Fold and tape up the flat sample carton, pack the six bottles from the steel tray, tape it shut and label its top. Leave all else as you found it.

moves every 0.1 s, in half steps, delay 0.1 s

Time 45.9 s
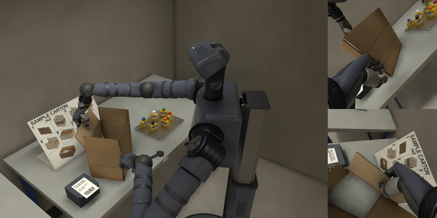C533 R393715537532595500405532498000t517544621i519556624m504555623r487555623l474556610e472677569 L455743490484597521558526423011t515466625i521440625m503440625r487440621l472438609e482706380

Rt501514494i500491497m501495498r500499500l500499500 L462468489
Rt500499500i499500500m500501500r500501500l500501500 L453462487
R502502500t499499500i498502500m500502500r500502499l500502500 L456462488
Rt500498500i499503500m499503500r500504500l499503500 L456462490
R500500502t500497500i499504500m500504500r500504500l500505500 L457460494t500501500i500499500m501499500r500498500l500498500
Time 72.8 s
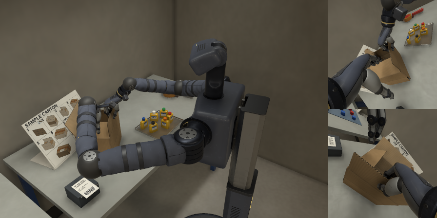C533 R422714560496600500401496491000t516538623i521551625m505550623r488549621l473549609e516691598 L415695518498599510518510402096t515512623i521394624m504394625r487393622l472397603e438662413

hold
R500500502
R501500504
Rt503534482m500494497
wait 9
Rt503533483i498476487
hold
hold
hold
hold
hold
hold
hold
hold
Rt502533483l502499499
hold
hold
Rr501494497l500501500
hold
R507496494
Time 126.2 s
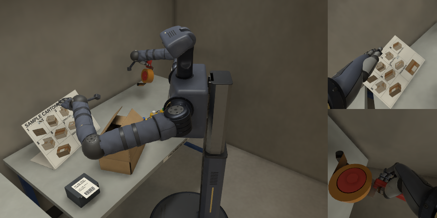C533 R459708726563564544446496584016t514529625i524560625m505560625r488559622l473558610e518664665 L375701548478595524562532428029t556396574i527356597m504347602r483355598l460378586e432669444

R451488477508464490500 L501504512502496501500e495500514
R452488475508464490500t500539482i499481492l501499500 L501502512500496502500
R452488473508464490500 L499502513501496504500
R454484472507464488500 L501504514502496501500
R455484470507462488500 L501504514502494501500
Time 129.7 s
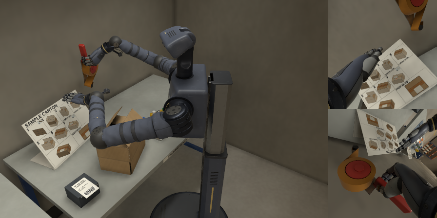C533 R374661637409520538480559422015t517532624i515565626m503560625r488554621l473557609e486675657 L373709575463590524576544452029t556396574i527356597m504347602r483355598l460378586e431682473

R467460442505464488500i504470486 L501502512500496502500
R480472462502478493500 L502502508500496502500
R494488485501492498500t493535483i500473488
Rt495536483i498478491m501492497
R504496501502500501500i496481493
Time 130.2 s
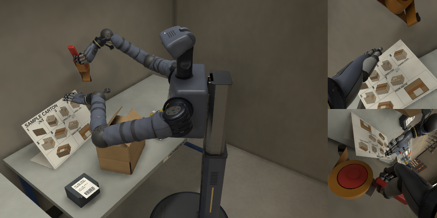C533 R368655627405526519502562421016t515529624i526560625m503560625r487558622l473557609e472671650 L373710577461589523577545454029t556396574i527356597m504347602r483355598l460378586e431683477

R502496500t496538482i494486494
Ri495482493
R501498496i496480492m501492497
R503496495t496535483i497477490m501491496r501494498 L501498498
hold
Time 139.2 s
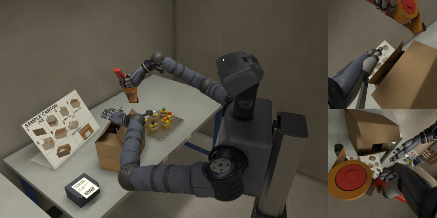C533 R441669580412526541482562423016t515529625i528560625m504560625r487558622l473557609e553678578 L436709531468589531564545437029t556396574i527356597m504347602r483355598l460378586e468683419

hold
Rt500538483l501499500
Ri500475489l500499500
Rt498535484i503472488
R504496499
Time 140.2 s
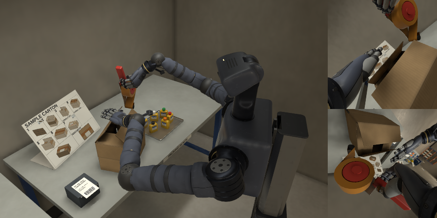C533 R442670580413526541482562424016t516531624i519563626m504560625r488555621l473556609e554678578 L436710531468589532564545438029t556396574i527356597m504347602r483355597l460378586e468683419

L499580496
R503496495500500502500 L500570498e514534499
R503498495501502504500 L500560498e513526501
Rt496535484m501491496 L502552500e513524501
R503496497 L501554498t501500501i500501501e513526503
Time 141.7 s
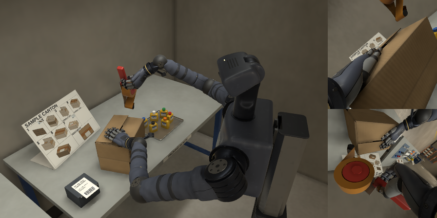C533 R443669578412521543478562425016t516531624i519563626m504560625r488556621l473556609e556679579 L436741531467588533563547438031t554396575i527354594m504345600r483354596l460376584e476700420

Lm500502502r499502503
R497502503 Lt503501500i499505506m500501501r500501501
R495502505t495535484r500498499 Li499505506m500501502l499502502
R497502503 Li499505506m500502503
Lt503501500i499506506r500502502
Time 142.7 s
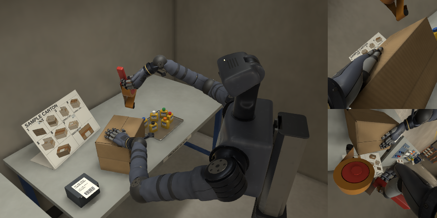C533 R443670579412521543478562425016t515531624i519563626m504560625r487556621l473556609e556680579 L436741531467588534563547438029t557397574i527357598m504347603r482356598l459378586e476700420

R491510473508500498500 Li499506506m501501500l501500500
R486520454514500497500 L497520497i499505505m501500499
R485524442516498496500 Li499503503m501500499l501499499
R485524442516498498500 Lt499500500m501500499
R486526444516500496500 L497522497t499500500m501500498r501500501
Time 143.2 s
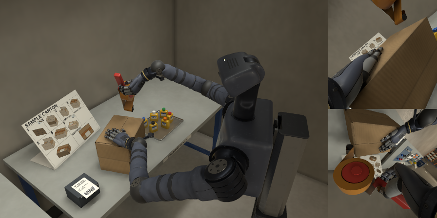C533 R441674569412519544480569430016t515531624i519563626m504560625r487556621l473556609e554681578 L436741531467588534563547438029t557397574i526358598m504347603r482356598l461378585e476700420

R485526448510500498500 Lt499500500i499503502m501499496
R489524464492500502500 Lm501498495
R493526479474500504500 Lt501500500m501498495
R496520491470500505500 Lt500500501i499504505m500499498r500501501l499500501
R497518495474498504500 Lt501500501i499504505m499502503
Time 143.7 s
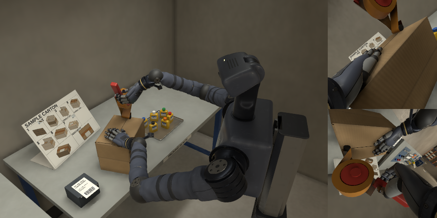C533 R438680558412520543478564426016t512530624i519562626m504560625r487558621l473556609e551685575 L436742531468589533563547438030t555396574i527357596m505345598r483354597l461377585e476700420

R497512495480500503500
R496510493486500501500t502537484i500478489r501495499 Lt501501500i500503503m499503504r501501500
R494506491492500502500 Lm500501502r501501501
R493504489t505538484i498483492m500493497 Lt501501501r500500499
R493500479t506541483i492492497r501494498l499496499 Lt500500501i499503503r499500499
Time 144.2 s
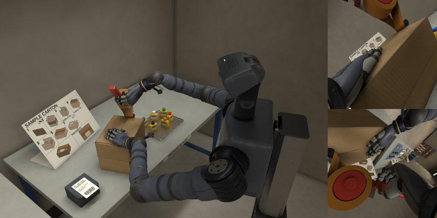C533 R438682556411523540477553418015t508526625i529554623m504558624r487559622l473559609e552688575 L436741531467588533563547438029t554396574i527357597m505347601r483355598l460377585e476700420

R492500467t508541483i492492497m500495498 Lt502501501r499500499
R487504458502500500500t509541482i495486494 Li499503504r499500498
R486504452t509540483i497483492m501493497 Li500502503m500501502r500500498
R484504446501500498500 Lr500499497
R485504448501500498500t510540483i499482492 Lm500501501r500498495
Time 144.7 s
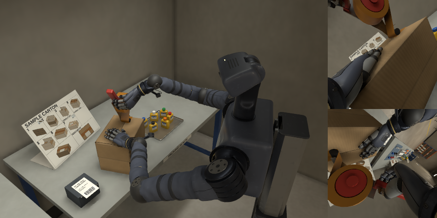C533 R436682545411523541477554419016t509528624i522558624m504559625r487560622l472559609e547690572 L436742531467588533563547438029t556396574i526357597m504346602r482355598l460377585e476700420

R485506448 Lr500497494
R486504454t511540482i498483492l499496499 Lm500501501r500497494l501503503
R489504472 Li500502502r500501501l501500500
Lr500502504l501502502
R497504503t511540483 Lr500502504l500500499
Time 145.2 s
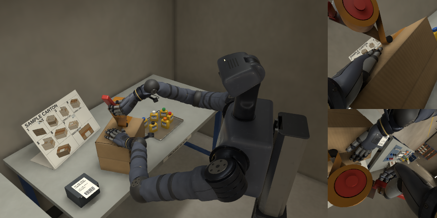C533 R433682534412523541477555420016t510527625i524557624m504559625r488560622l473559609e540691567 L436742531468589533563546438030t556396574i527357597m504346601r482353594l460377585e476700420

Lr500502503
Rt512540482l498496499 L497512497
L498478499t500500501r500501501
Rt513540482r500493497 L508448498m500502502e482472492
L544448493i500501501m500500501e484482485
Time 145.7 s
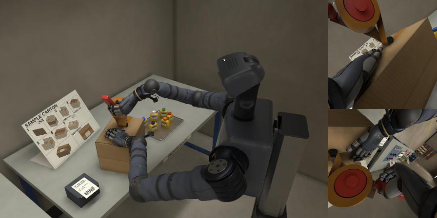C533 R433682534412522541477555420016t510527625i524557624m504559625r488560622l472559609e540691567 L436739531468589532564545438029t556397575i527358599m504347602r482355597l460377585e476699420

Rt514540482 L580472484498500499500t501500499i500499498m500499499e496504483
L602490480497500497500t500500499i500498498e506520484
Rt515541482 L600500481497500497500e510522489
L577518485497500497500
L551536489
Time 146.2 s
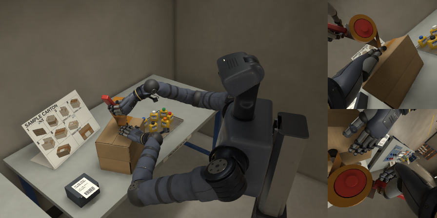C533 R433682534412522541477556420016t511527625i524557624m504559625r487559622l472559609e539691567 L458733526469590531564544437030t556396574i527356597m504346602r482355597l460377585e475700416

R497504497t516541481 L524550496498500499500
R495506489498498500500 L508552500
R492508469500498498500 L500532502
R489508447500496498500 L500516500i500501501l500499500
R484510436498496499500t517541481i496483492m500494497
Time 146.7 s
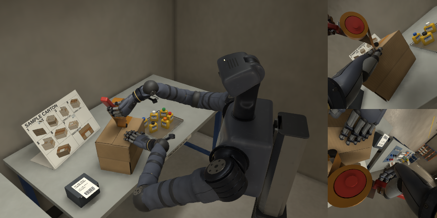C533 R432683530411522541478557421016t512527625i524557624m504559625r487559622l473559609e538691566 L462742526469590531564544437032t556396574i526354594m504344599r482353595l460377584e479706415

R482512437498496499500 Li501502502m501503503r501502503l500501502
R484512436500494498500 Li501503504m501504504l500502502
R484510436 Li501504504m501504505r501503504l500503503
R484510436498498499500 Li501504505r501504504
R484512436497498497500 Ll500501501
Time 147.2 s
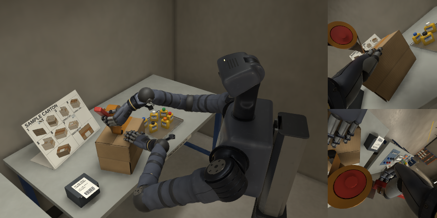C533 R428684513410522538482560422016t511527625i522557624m504559625r487560622l473560609e528692559 L462742526468590531564544438032t556396574i526355595m504345599r482353595l460377584e479706415

R484510436498498499500t518542480i498484493 L500512498i501504505m501505505r501504504l500501501
R484510436500500498500
R484510436500500498500 Lm501505505r501504505
R484508438 Li501504505m501505506
R486508444500500498500 Li501505505r501504505l500501501
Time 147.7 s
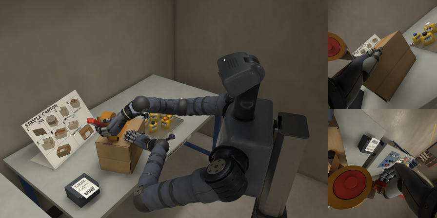C533 R425685496410522538483563424016t512527625i523557624m504559625r487560622l473560610e517692548 L462742525468589531564545437031t556396574i527356596m504346600r483354596l460377585e479706415

R488510453503500497500 Li500504504m501505506
R491512465514500497500 L500514500r500504505l500501501
R492514477521500495500 Li500504505
R493514481527500493500
R493512481531498492500 Li500505505m500505506r500503504l500501501
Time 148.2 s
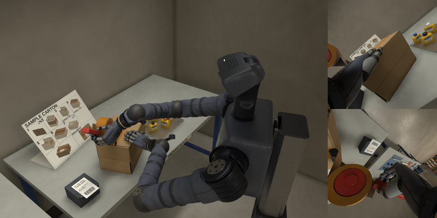C533 R422687486411519542485575435016t514527625i523558625m504559625r487559622l473559609e510689539 L462742526468589531564545438030t556396574i527356596m505346601r483355597l460377585e479707415

R493514479535498491500t515541480i496481491 Li500504504r500503503
R493516479534498489500
R493520473533496485500 Li500504504m501505505r500504504l500501501
R493524471530496486500t510538482i504481493m500492496r501495498l502501500 Li500504504m501504504r500503503l500501501
R493528473524498490500t507537483 Li500504504l500501502
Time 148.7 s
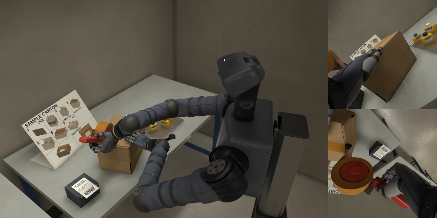C533 R421692480412514545496593463012t527534623i515563625m504559625r487554620l471556608e503682529 L462741526467589532564545438029t556396574i527357597m504347602r482356599l460378586e479707415

R493526473519498493500t488523490i505474490m501494497 Lm501505505l499500500
R495528479515498494500t480522490i502473490m500495498l500499500 Li500504505r500502502
R495538481511498495500
R495550489508500498500t481530487m500497500 Li500504504m500504504r500502501l500499499
R497554497508500498500 Lr500502501
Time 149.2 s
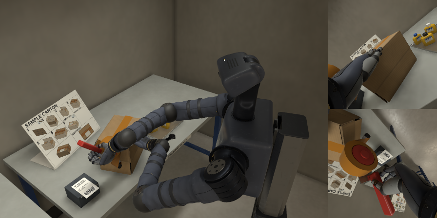C533 R420701473412512546502597477004t541540620i527566627m504551621r488552619l473556609e500682520 L462741526467589532564545438029t556396574i527357598m504347602r482356599l460378586e479707415

R502536510518498491500 Li500503503r500502500
R504516516529496484500e491468496 Lr500501499
R504504517534494481500t483530485i493470488e482442492 Li500504504r500500498
R504502517534496481500e484448487 Lr500502500
R503502512534496481500 Li500504505m501505506r500499497
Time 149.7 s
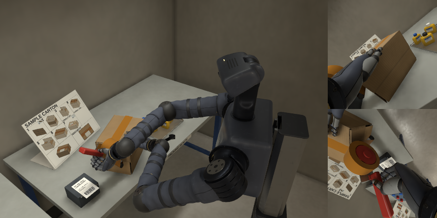C533 R420708476412511546512599498000t539543620i518566627m504550622r488552619l473556609e499678518 L462742526468589532564545438030t556396574i527356596m504346601r482355595l460377585e479707415

R500500508532496481500t483524488i505471489m500497499 Li500505506r500498497
R501498504521498486500 Lr500501502
Lm501506507r500499501l501501501
Rt482525488i501469489 Lr500500502
Rt482527486i499468488 Lr500499500
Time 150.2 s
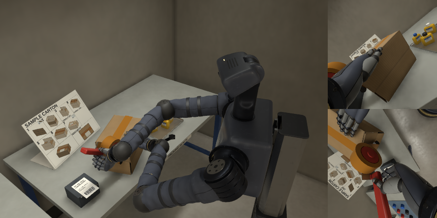C533 R421708477412512546522596515000t541545619i520566627m504548622r488552619l473556609e497673514 L462742526468589532564545438031t556396574i527356596m504346601r482354595l460377585e479706415

R498500500502500500500 Lr500502503
hold
R500496502509500496500 Li500506507
R500490502518498491500 Lm501506507l500501502
R500484502518498491500t482528486i501468488m500498499
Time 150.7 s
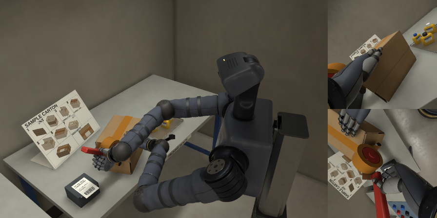C533 R421708477412512546523595519000t540545619i519565627m504547621r488552619l473556609e497673513 L462742526468589532564545438030t556396574i527356596m504346601r482354596l460377585e479706415

R500480502511498493500 Li500505505m501506506r500502502
R500476502505500497500 Lm501507507
R499476502504500499500
R498476500 Li500506506r501502502
R500476500 Lr501502503l499501500
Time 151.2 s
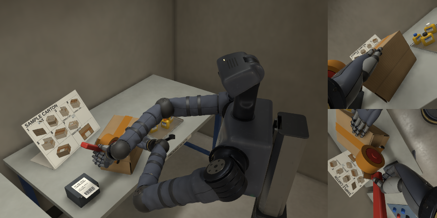C533 R421702477412512546526593525000t540547619i516564627m504545620r488552619l473556609e496670511 L462742526468589532564545438030t556396574i527356597m504346602r482355597l460377586e479706415

R500480500496502501500
R498488499489502505500 Ll499500499
R497496497480502511500
R499504494473504515500 Lr500502502l500501501
R499508494469504516500e504506524 Ll501500500
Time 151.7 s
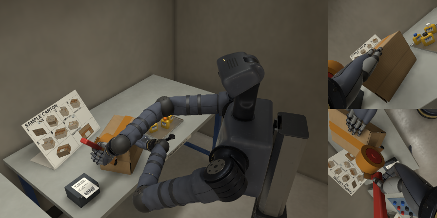C533 R420699476412512546521597514000t540547619i516564627m504545620r488552619l473556609e496669513 L462741526468589532564545438030t556396574i527357597m505347602r483355597l460377585e479706415

R496508493469504516500e504496526
R495500489469504516500e506502523 Ll501500501
R495490481467504517500e507508519 Lr500502503l500500501
R494476477467504515500e502502510 Lm500507506
R493458473467504515500
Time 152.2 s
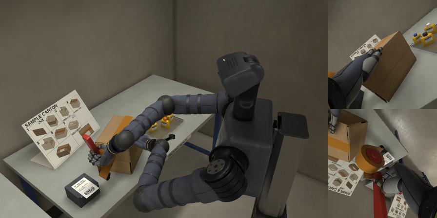C533 R420699473412513546505598482000t540547619i516564627m504545620r488552619l473556609e497671519 L462741526468589532564545438030t556396574i527357597m505347602r482355597l460377585e479706415

R495432481468502512500 Lr500504504l499499498
R499406494469500510500 Li500505506m500508508r500505505
R501396512471500507500 Lm500507508r500504504l500500499
R504400524473502507500 Lr500502501l500501501
R508422548477502508500 Lm500508508r500502502
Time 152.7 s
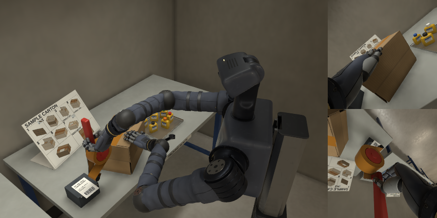C533 R419678470411518543496589454000t540547619i516564627m504546620r488552619l473556609e498666523 L462741526468589532564545438029t556396574i527357597m504347602r482355598l460377584e479706415

R515446575481502507500 Li500504505m501506507
R519464598485504506500 Li500504504
R521472606485504508500e544526584 Li500506506
R523478608485502508500 Li500505505
R523484608487502505500 Li500504504r501502502
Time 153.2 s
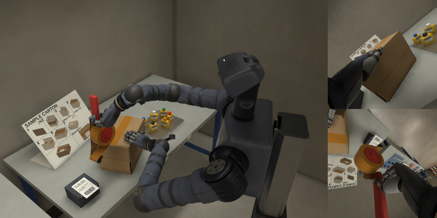C533 R424665492411519542488579439000t540546619i516565627m504546621r488552619l473556609e505666542 L462741526468589532564546438029t556396574i527357598m504347603r482355598l460377585e479707415

R521488608486502503500 Li500504503
R522494610486502503500 Li500504503m501505505
R522498610486502503500 Li500504502
R522500610484500504500
R522502610484500502500 Li500504502
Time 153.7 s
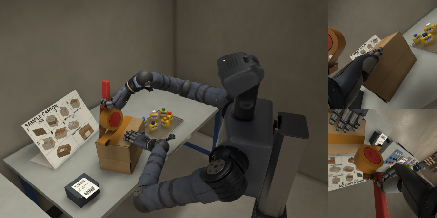C533 R430664521411521540485570430000t540546619i516565627m504546621r488552619l473556609e522672562 L462741526468589532564545438030t556396574i527357597m504347602r482355597l460377585e479707415

R524502610486500501500 Li500505503
R524500610486500503500 Li500502501
R524500610484500504500 Li500501501l501500500
R522502610484502504500 Li501500500
R521506608484502504500 Li500504505
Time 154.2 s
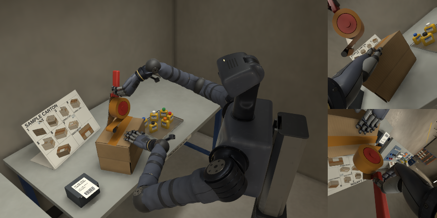C533 R437664550410524537483558421000t540546619i516565627m504547621r488552619l473556609e543676575 L462742526468589532564545438030t556396574i527357595m504346601r483355597l460377585e479707415

R523514606482500502500 Li500504506r500503504
R522522604480500503500 Lm500507507
R522534602477500506500 Li500502503
R521546600475500506500 Li500504505
R519552598474502504500 Li500505506
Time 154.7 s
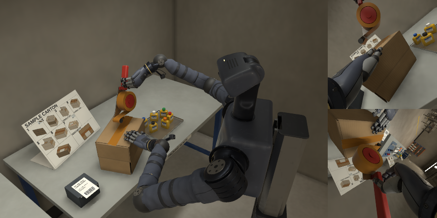C533 R443670578409526532481542411000t540546619i516565627m504547621r488552619l473556609e558678580 L462742526468589532564545438030t556396574i527356596m504346601r482355597l461377585e479707415

R518552596474502504500
R513538569481500505500 Lm501507507
R506518532
Rt483528486i502468488m501496499 Lm501507507
Lm501507508
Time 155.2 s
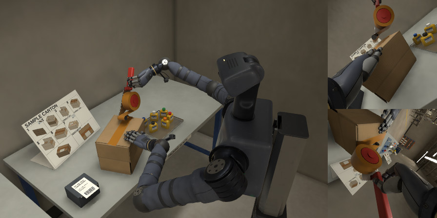C533 R446680595408527528480527406000t539545620i517565627m504548622r488552619l473556609e563683579 L462741526468589532564545438029t556396574i526357597m504347602r482355597l461377585e479707415

hold
Rt483531484m501493496
R500500500498500499500 Lm501507507
hold
hold
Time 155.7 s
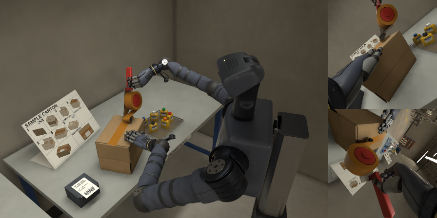C533 R446680595408528528480527406001t540542621i522566628m505550624r488552619l473556609e563683579 L462741526468589532564545438029t556396574i527357597m504347602r482355597l461377585e479707415

R498496499 L500514498i500504504r501503503
R498476499 L500508498
R497458497 L500502498m501506507
R495454487500506498500t484532483i497467487m500492495 L500496498e491484504
R491464473499514494500 L500492498
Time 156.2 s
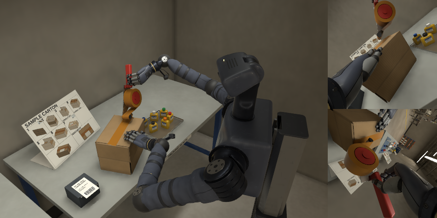C533 R446674594408528528479527406001t540542621i522565628m505550624r488552619l473556609e562682579 L462741526468590531564544438028t556396574i527358598m504348604r483356599l461377585e479706415

R486474460500522492500 L501490498r500501501
R479482450501526489500 L503490495m501502502r500499498
R478486444501528487500 L506492492i500499499r499498497
R477486442499528488500 L510494491i500497497m501500500
R477488442499528488500 L512494489i500496496m500497497
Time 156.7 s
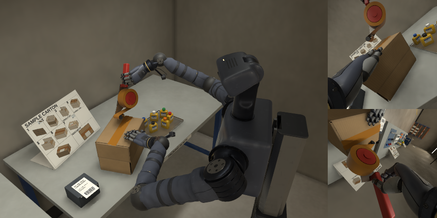C533 R441669583420536548462530413000t540543621i520565628m504549622r488552619l473556609e558677580 L463738525470591530565542437026t556396574i527360600m505351607r482356598l461377585e477704415

R477488442499528490500t485531484i500469488 L514494488m499496495r500499500
R478488444501530489500 L514496488
R478486444501530487500e434478477 L512498489m499498497
R475486442499530488500i504472489m501496498 L510500491
R476488444499530488500t482528486i504468488m500497500 L509502494
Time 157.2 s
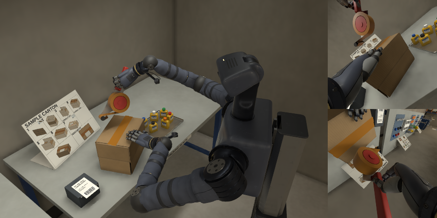C533 R435667570440544567444536426000t540546620i515563627m504546621r488552619l473556609e543673575 L466738522470591530565542437030t556396574i527357597m504347602r482355597l461377585e477705413

R478490444499528488500 L507504496
R478488444501528487500 L503506497
R476488444501528487500t482531484i501467487m501496498 L501508498
R476488444501530489500 L500508498
R476488444501530489500 L500508500
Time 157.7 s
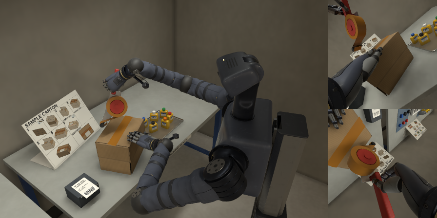C533 R430665556465549580431544443000t540543621i520564628m504547623r488552619l473556609e524667564 L467739521470591529565542437030t556396574i527357597m504347602r482355598l461377585e478706412

R476488444499528488500 L502510500
R476488446499528488500 L502510500
R476490446501528487500 L502510500
R474490445501528487500 L502510500r500501500
R477490448501526489500t483533483m500494497 L501512498m500502502r500501500
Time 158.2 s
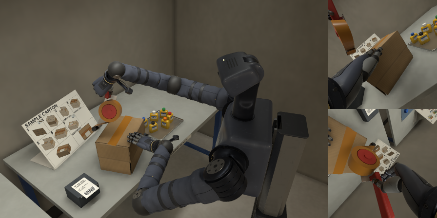C533 R424663542494550586423553464000t540543621i520564628m505547623r488552619l473556609e507658545 L467741522469590530565543437031t556396574i526355595m504345600r482354596l461377585e479707412

R486492469500518494500 Li500502502m501502503r501502502l499500500
Lr501501502
R502498501 Li500503504l499501501
Lm500503504r500502503
L500508500i500504505m500504505r500503504l500501502
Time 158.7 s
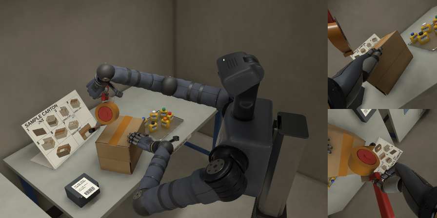C533 R422662536505550586422556472000t540543621i520564628m504546623r488552619l473556609e501653533 L467742521469590530564544437032t556396574i527355595m504344600r482353595l460377584e479708412

Li501503503l500501502
Lm501505505
R500498500 Li500504504r500502502
hold
hold
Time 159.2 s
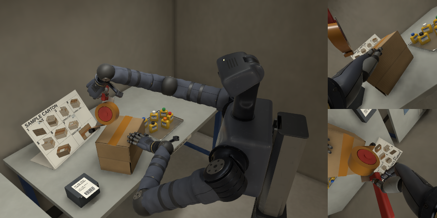C533 R422662536505550587422556472000t540543621i520564628m504546623r488552619l473556609e501653533 L467741522468590531564544437030t556396574i527356596m504346601r482354597l460377585e479708412

Li500504504r501503503
Lm500504505
R501506506495498497500 Li500504505r501504504l500501500
R504520516486496495500 Li500505505
R504532526480496495500t484532483m501494496 Ll500500499
R503536528480496495500 Li500504504m500504504l500500498
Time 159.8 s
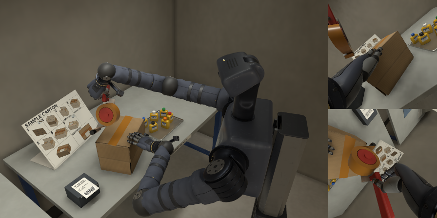C533 R422665538504555584424556467000t540543621i520564628m504546623r488552619l473556609e502654535 L467741522468590531564544437030t556396574i527357597m504346602r483356597l460378587e479708412

R503536528480496493500 Li500504505m500504504r500503504
R504534526478496493500 Li500505506l500499497
R506532532476498496500 Li500504505l500499497
R508534541473498501500 Li500503504r500503503l499498496
R510534549470500503500 Ll499497495
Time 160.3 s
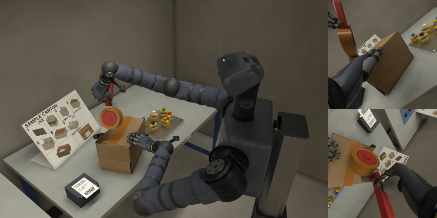C533 R423675545505570571427551454000t541543621i520564628m503545621r488552619l473556609e504659541 L467741522468589531564545437029t556396574i527357598m504347602r482356598l460378587e479708412

R512532555466500504500 Li500503503r500502502l499497494
R512532555467500506500 Li499505505l499496493
R511538551467500506500 Ll500498497
R510542549467500506500 Li500503503
R510544549467500506500
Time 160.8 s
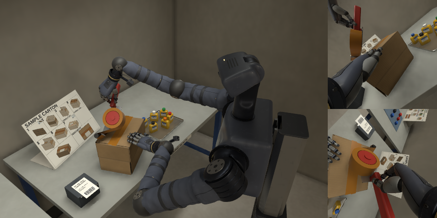C533 R426685558500588548425532442000t541543621i519563628m503544621r488552619l473556609e512667551 L467741522468589531564545437029t556396574i526357597m504347602r482355598l460376585e479708412

R510548547467500506500 Lm501503504l500499499
R508550541467500506500 Ll500499499
R507554537467500506500
R507556535467500506500 Lm501503503l500499498
R506554532468500506500 Lm501504504
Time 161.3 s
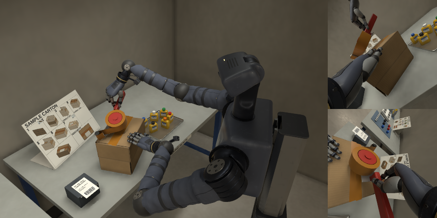C533 R429699569493598519424507436000t541543621i519563628m503544621r488552619l473556609e518675557 L467741522468590531564545437030t556396574i527357597m504346602r482355597l460376585e479708412

R505548528472500505500
R505544521476500504500 Ll499499499
R504540516478500503500 Ll499500499
R501538514480500503500
R501538514480498503500 Ll500499499
